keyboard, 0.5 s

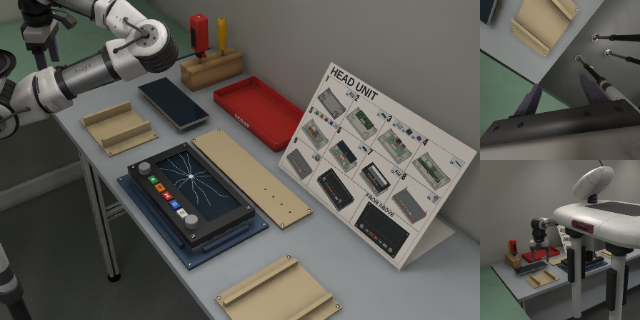R -480 733 1220, -1 100 0, -3 0 -100, 74. Base. Camera 1804, 1 65 76, 100 -1 0

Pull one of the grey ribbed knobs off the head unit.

> d86 f21 s49 e19 x28
